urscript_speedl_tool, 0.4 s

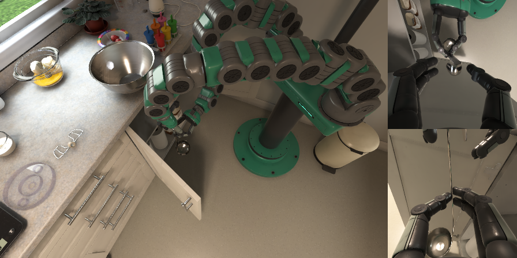R -112 834 451, -63 13 -76, -76 -26 59, 0, tips 0 -9 145, 12 6 146, -12 6 146. L -117 747 426, 13 99 11, 79 -4 -61, 55, tips 0 36 145, 12 -36 147, -12 -35 146. Camera 1395, -3 87 50, 100 4 0

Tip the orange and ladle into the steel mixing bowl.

speedl(in_tool([-0.005, 0.012, -0.006, -0.04, -0.06, -0.06]), a=5) # right
rq_move(255) # right
set_thumb([0.000, 0.000, 0.000]) # right
set_index([0.000, 0.000, 0.000]) # right
set_middle([0.000, 0.000, 0.000]) # right
speedl(in_tool([-0.042, 0.091, -0.099, 0.02, 0.00, -0.10]), a=5) # left
rq_move(143) # left
set_thumb([0.000, 0.000, 0.000]) # left
set_index([0.000, 0.000, 0.000]) # left
set_middle([0.000, 0.000, 0.000]) # left
